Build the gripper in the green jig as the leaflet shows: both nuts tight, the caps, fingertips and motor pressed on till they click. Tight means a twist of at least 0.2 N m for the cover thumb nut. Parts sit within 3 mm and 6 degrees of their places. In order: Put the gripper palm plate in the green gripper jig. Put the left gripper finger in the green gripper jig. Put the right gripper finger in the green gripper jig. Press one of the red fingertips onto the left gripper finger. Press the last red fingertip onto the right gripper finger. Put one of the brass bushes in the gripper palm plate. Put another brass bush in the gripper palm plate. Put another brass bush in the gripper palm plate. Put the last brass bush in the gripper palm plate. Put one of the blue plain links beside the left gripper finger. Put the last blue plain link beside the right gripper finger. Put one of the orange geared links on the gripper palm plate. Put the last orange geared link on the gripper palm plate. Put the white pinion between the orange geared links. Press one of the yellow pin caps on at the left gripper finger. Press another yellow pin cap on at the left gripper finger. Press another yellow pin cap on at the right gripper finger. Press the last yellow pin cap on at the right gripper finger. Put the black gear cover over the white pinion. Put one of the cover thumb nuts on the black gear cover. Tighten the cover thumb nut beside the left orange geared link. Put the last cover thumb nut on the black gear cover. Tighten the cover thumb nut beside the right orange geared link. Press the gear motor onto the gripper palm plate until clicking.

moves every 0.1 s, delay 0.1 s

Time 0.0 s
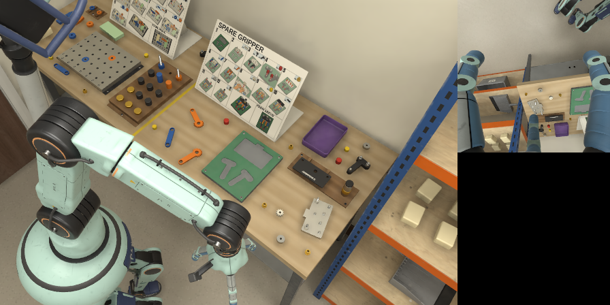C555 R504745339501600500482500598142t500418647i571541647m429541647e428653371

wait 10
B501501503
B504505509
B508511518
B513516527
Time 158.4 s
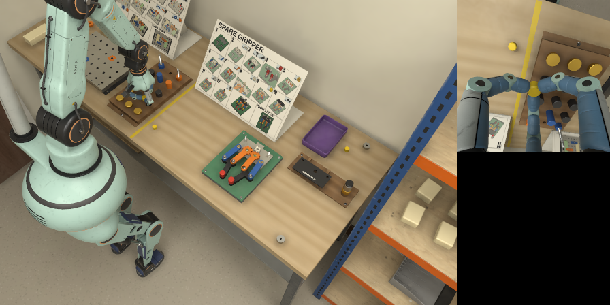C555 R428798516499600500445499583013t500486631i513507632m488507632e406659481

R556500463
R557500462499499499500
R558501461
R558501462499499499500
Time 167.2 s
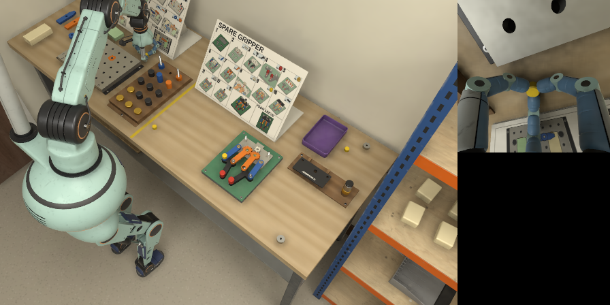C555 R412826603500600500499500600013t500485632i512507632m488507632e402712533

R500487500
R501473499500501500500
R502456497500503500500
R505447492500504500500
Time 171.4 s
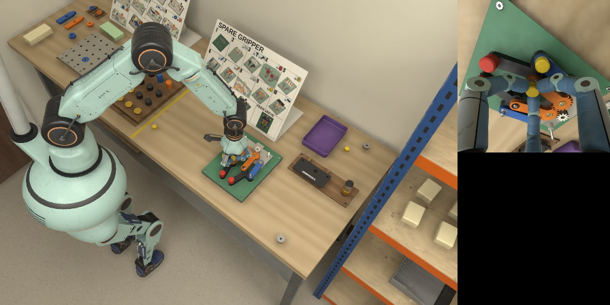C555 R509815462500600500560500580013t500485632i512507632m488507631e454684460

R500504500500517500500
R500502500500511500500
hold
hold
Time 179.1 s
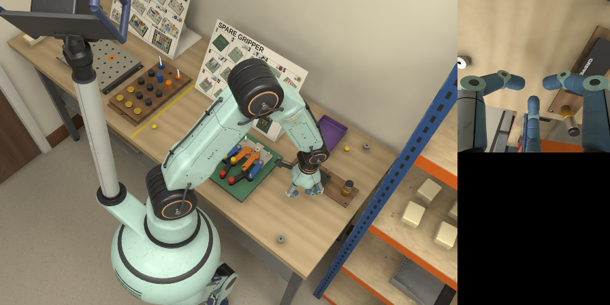C555 R561804426500600501579499561028t500478633i519511632m481511632e518668413

R441500535
R440500535500502501500
R442500535
R442500535500501501500
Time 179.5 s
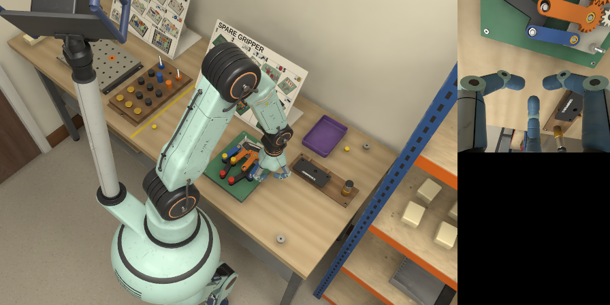C555 R536803442501600500581499559028t500478633i519511632m481511632e504663419

R442500535500502501500
R441500535
R440500535501502501500
R441501535
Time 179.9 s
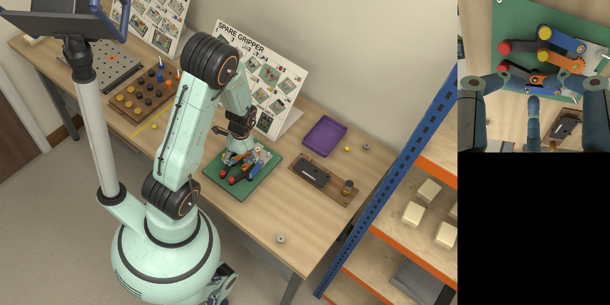C555 R510803457501600500582499557028t500478633i519511632m481511632e493661426

R441501536500502501500
R442500536
R441501536501501501500
R441501536501502501500
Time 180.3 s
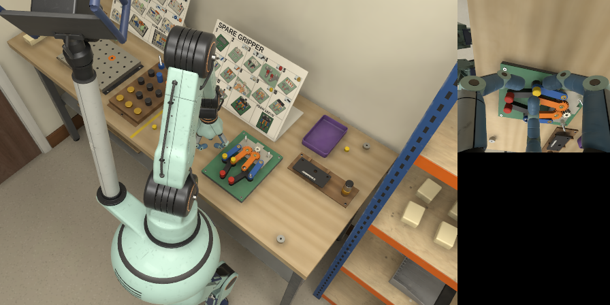C555 R484803472501600499584499555028t500478633i519511632m481511632e482662434

R441501536
R441501537500501502500
R440501537500502502500
R441502536501502501500
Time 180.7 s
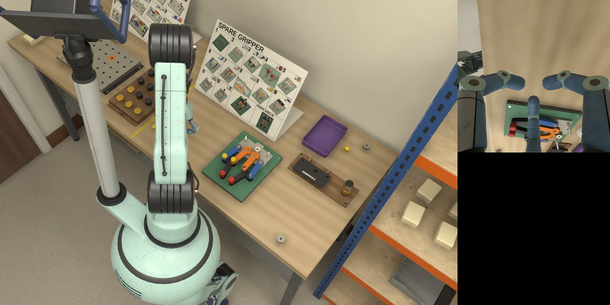C555 R458803488501600499585500553028t500478633i519511632m481511632e470666443

R443506535501502501500
R450520531
R461534525500501501500
R479537514500501501500
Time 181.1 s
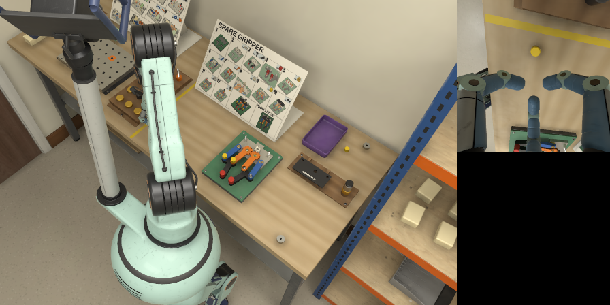C555 R435809501501600499586500551028t500478633i519511632m481511632e457674453

R493532505
R499519501
hold
hold
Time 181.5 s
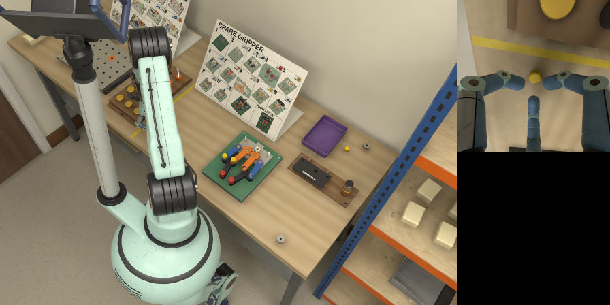C555 R432820504500600499587500550028t500478633i519511632m481511632e452684461

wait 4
R501500500
hold
hold
hold
R497511502
R496520503
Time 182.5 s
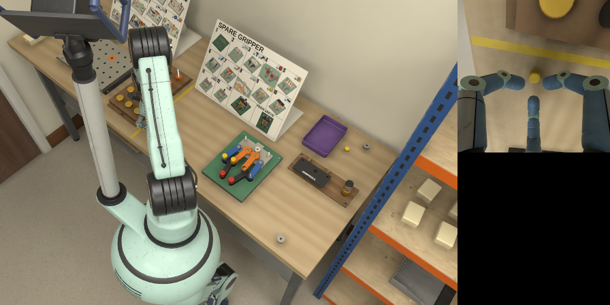C555 R432820504500600500587500550028t500478633i519511632m481511632e452684461

R497515503
R499505501
hold
hold
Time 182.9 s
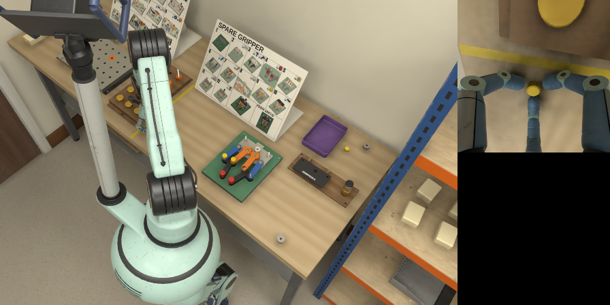C555 R431826505500600500587500550028t500478633i519511632m481511632e451688464

Rt500506500i495497500m505497500
Rt500502500i498499500m502499500
Rt500505497i494497496m507496496
R500500500t500504500i496498500m504498500
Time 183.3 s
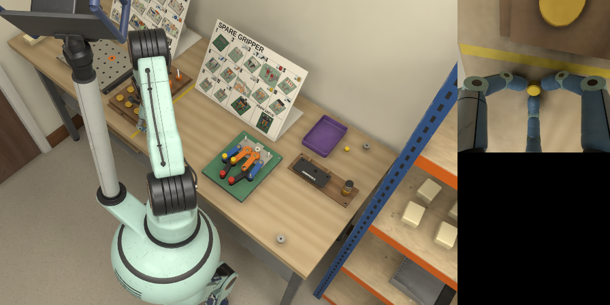C555 R431826505500600500587500550022t500482633i517509632m484509633e451688464

Rt500503501
Rt500498501i502501501m499501501
Rt500502497i496497496m505497496
Rt500507494i490494492m511494491
